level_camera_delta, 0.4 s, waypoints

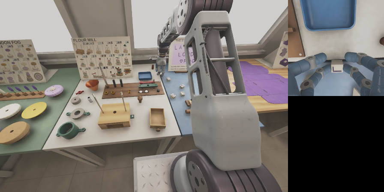R 129 463 686, 0 100 0, -7 0 100, 33, tips 18 -25 131, 18 24 131, -18 22 147, -18 -18 147. Base. Camera 489, 0 73 68, 100 0 0

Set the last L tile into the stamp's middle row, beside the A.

R500480500500500500501t500500500i500501500m500495499r500507498 B500499500
